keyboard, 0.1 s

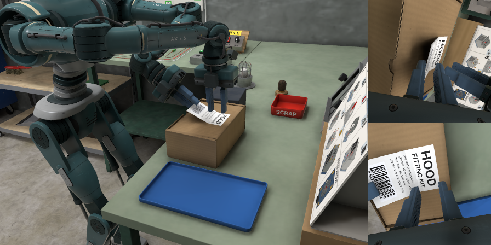R 73 413 872, 3 100 -2, 90 -3 -43, 28. L 6 424 931, 74 57 -35, 52 -82 -24, 14. Base. Camera 549, -2 46 89, 100 5 0

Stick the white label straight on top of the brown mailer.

R> a1 f9 w5 L> d4 r10 w16 z40
